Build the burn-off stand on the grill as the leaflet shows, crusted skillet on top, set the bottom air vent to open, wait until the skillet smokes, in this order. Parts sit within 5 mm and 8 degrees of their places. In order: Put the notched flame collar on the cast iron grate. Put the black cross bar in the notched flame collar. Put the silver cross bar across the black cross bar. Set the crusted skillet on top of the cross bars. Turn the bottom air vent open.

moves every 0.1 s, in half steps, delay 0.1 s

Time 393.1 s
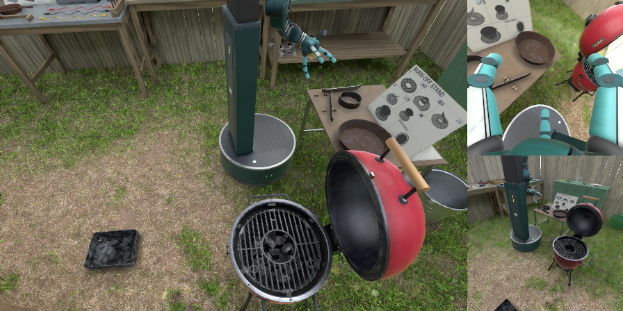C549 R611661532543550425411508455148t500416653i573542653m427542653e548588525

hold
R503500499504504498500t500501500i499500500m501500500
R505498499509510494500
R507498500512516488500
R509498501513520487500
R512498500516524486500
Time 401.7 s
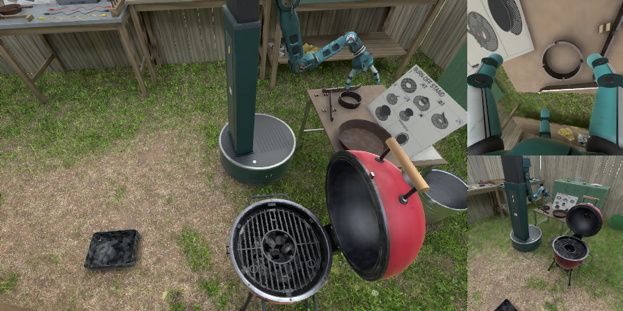C549 R677691542531595499429524567148t500417653i572541653m428541653e587669548

R500532500e502540501
R500526500e504538500
R502520501e503528499
R502512501e500514500
R500506500e498506499
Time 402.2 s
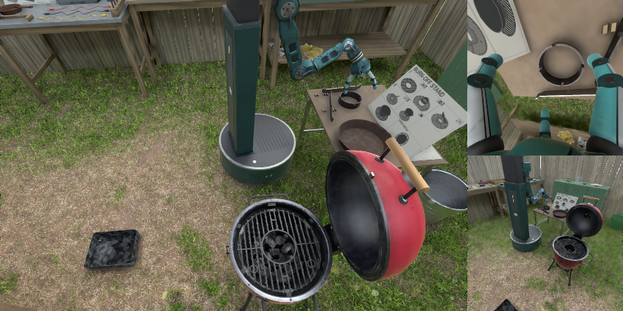C549 R677698542531595499429524567148t500417653i572541653m428541653e588676549

hold
hold
hold
R501510503501500505500
R499518506500500512500
R499522509500500519500
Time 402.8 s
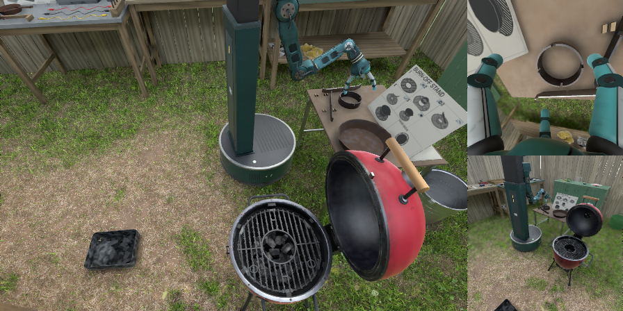C549 R677699542528596499429521567148t500417653i572541653m428541653e588677549

R500528512502500524500
R500534512502500527500
R500540512502500527500
R499550509501500522500
R499560506500500516500
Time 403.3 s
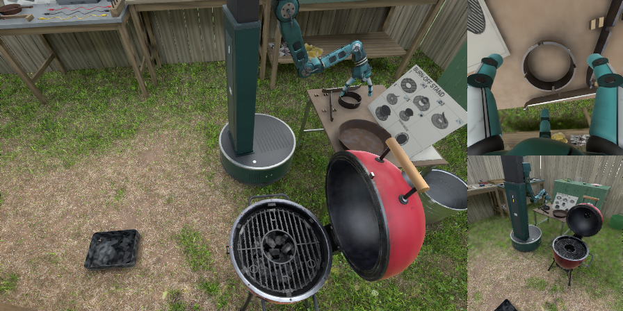C549 R676709545505600500426504567148t500417653i572541653m428541653e597673550

R500556504
R501546503
R500534500
R498524499
R498512499
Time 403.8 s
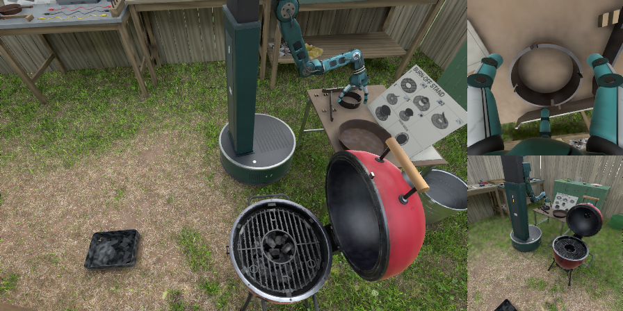C549 R676721546500600500426500567148t500417653i572541653m428541653e598673550

R500504500
hold
hold
Rt500503500i498499500m502499500
Rt500505500i496498500m504498500
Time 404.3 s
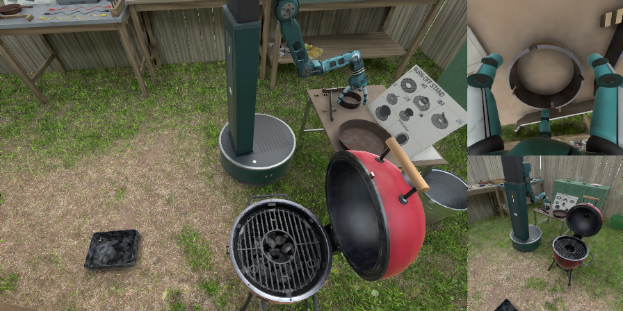C549 R676722546500600500426500567148t500417653i572541653m428541653e597673550

hold
Rt500504500i496498500m504498500
Rt500503500i497498500m503498500
Ri497498500m503498500
Rt500502500i497498500m503498500
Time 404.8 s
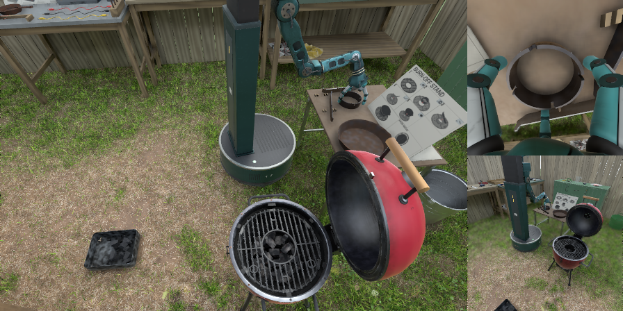C549 R676722546500600500426500567135t500424653i566538653m434538653e597673550

Rt500502500i497498500m503498500
Rt500503500i497498500m503498500
Rt500503500i497498500m503498500
Rt500503500i497498500m503498500
Rt500503500i497498500m503498500
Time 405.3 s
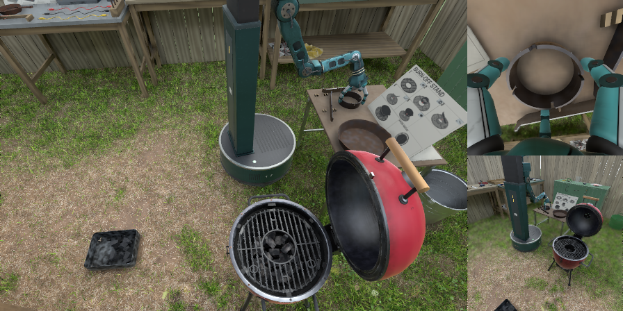C549 R676722546500600500426500567126t500428653i561535653m439535653e597673550

Rt500503500i501501500m503498500
Rt500498500m503498500
Rt500509501i487493501m511493501
Rt500520501i473484500m525486500
Rt500530500i462478497m536479497
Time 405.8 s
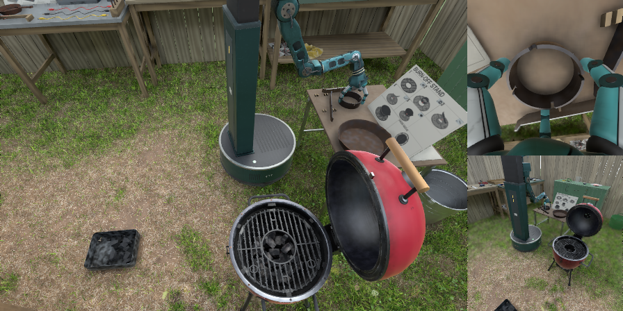C549 R676722546500600500426500567121t500430653i560535653m442534653e597673550

hold
hold
R501478498
R501454498m535480496
R503432499
